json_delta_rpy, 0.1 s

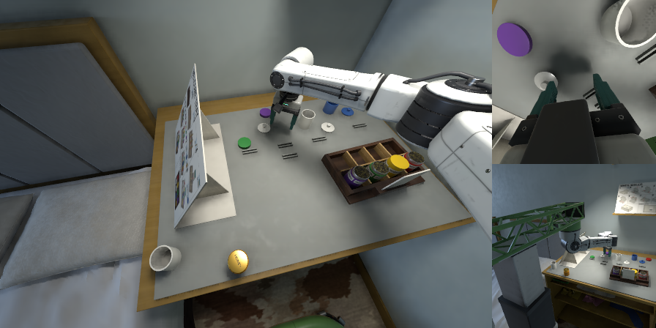R 965 -65 65, 0 0 -100, -55 -83 0, 72. Base. Head -12 58. Camera 510 180 542, 52 -11 -85, -21 -98 0

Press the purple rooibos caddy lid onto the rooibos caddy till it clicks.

{"base": {"forward": 15.9, "left": 3.1, "turn_left": 0.0}}
